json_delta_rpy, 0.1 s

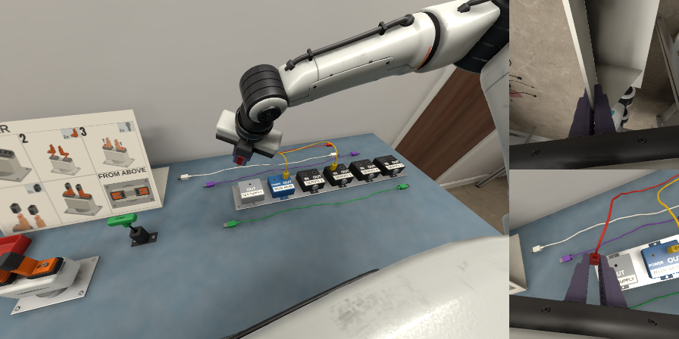R 498 -113 1004, 48 5 -88, -48 -82 -30, 15. L 18 616 809, -21 -49 -85, 96 5 -27, 3. Base. Head -20 46. Camera 146 -27 1333, 65 -24 -72, -34 -94 0

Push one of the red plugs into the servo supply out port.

{"right": {"position": {"x": -3.5, "y": -4.4, "z": -5.5}, "rotation": {"roll": -2.9, "pitch": -1.3, "yaw": 2.8}, "grip": 0.00}, "left": {"grip": 0.00}}
